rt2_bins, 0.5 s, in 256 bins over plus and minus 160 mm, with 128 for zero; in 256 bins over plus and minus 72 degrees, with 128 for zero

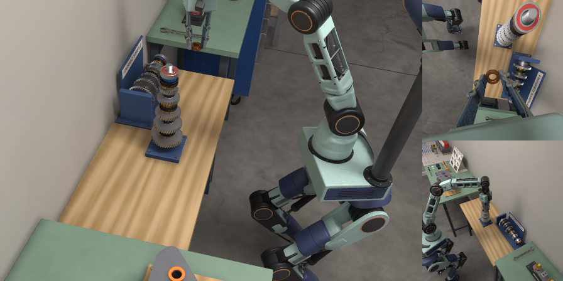R 464 -276 361, 0 0 -100, 99 13 0, 36. Base. Camera 639 1014 1136, -15 -72 -68, -99 12 9

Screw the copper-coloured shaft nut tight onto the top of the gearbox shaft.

0 171 187 156 128 127 162 205 128 128 128
